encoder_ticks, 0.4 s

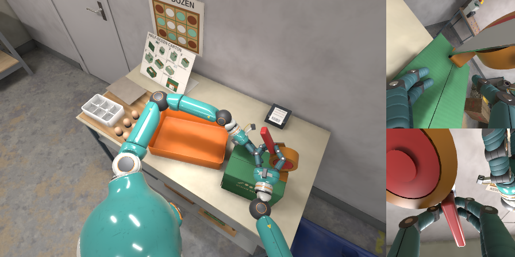R joints 97 67 -59 122 -5 -35 -15, 593 -7 381, 73 66 17, -59 74 -33, 16, tips 0 -17 144, 12 14 145, -12 18 146. L joints 112 70 -79 99 -57 32 -64, 601 33 240, 32 -79 -53, -40 -62 68, 77, tips 0 50 146, 12 -48 147, -12 -41 146. Torso joints 405. Base. Camera 130 -216 1117, 28 49 -83, 87 -50 -1
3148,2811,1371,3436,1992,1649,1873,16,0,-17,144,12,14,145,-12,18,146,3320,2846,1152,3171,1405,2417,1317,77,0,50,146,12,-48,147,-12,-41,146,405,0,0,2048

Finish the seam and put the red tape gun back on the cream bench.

3143,2805,1373,3435,1996,1645,1883,1,0,8,131,12,1,140,-12,-4,136,3215,2813,1243,3041,1635,2478,1380,91,0,52,146,12,-50,147,-12,-63,146,404,0,0,2048
